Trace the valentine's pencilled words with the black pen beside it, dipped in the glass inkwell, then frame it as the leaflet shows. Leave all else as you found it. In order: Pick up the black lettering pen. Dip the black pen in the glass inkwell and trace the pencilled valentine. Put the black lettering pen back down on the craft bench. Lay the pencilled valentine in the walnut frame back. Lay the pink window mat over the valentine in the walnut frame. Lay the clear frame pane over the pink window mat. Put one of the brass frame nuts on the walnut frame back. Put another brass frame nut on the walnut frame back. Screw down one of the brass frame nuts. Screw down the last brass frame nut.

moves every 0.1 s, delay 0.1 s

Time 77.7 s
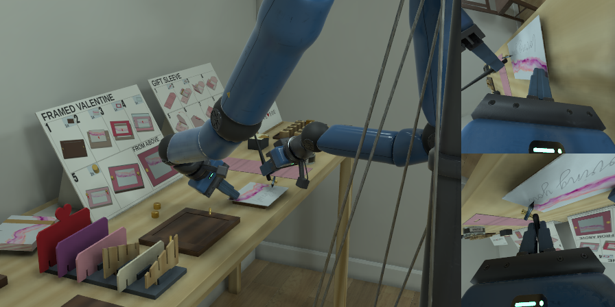C516 R525631649451558565420500440010e615584561 L504639624562565543446576463000e505567536

R505501498
R504501499
R503501501
R502500502
R500500503
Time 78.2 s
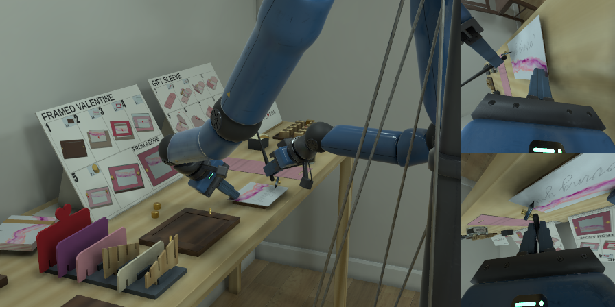C516 R527631648451558565420500440010e616583559 L504639624562565543446576463000e504567537

R498500504
R497500504
R498500503
R498500503
hold
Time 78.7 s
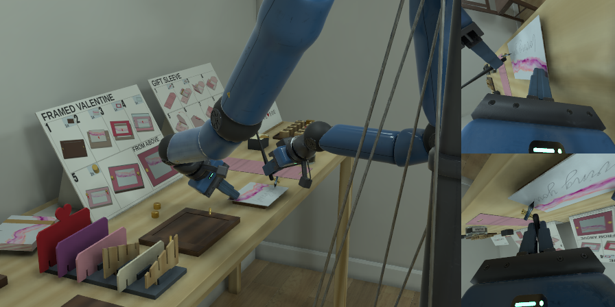C516 R526631650451558565420500440010e614584560 L504639624562565543446576463000e505567536

R499500502
R500500501
hold
hold
R500497500 L500500499
R500493500 L500497499
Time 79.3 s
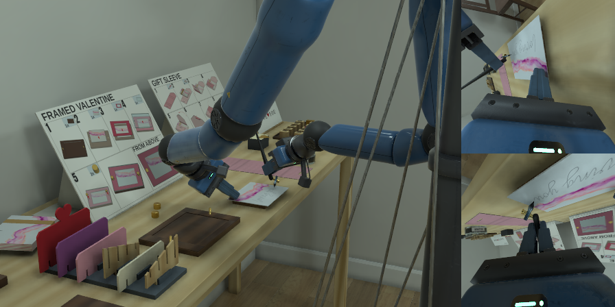C516 R526631650451558565420500440010e614584560 L504639624562565543446576463000e505567536

R499485501 L500494498
R498476502499502501500 L499491498
R497476506492509505500 L496486495499499501500
R494481510485516510500 L495483492497497503523
R492484513482520512500 L502488491491492507500
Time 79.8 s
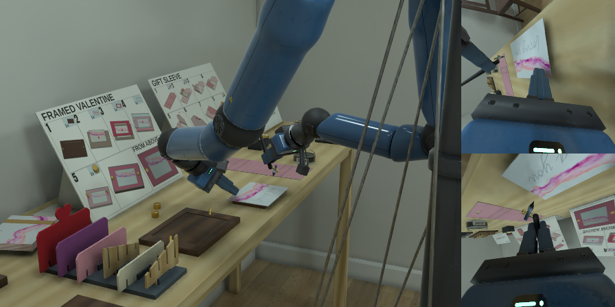C516 R525621652454561564415491448010e611585563 L503634622561567543445574461000e507572531

R491485514481520512500 L511496491486486512500
R491486515481520512500 L517500491483483514500
R492488515481521512500 L519501491483482515500
R492492513481522511500 L519500491483482515500
R493496512482523510500 L518500490483483514500
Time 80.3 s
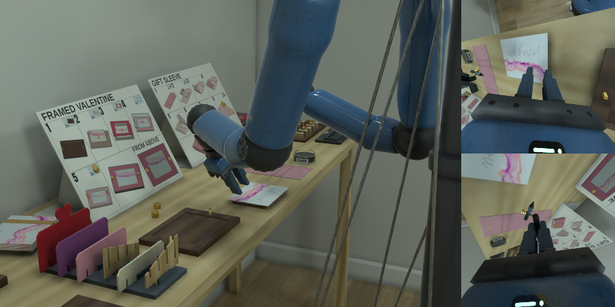C516 R520614660463574556409459493010e598587575 L510632617531589533447545429023e521579522

R493499512483523509500 L516500491485485512500
R492500512483523509500 L513500493487487510500
R492501512483524509500 L508499496492493506500
R492501511484524509500 L503500498498498502500
R493501510485525508500
